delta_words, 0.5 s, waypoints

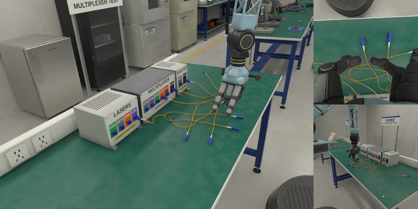R 309 509 956, -3 100 -2, -63 -3 -78, 23, tips 0 -24 158, 30 125 157, 0 22 160, -30 126 156. Camera 585, -3 46 89, 100 7 0

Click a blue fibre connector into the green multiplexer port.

R right 17 down 48 near 7 tipnear 3 ccw 13 tipright 5t500500500i500501500m500500500r500500501
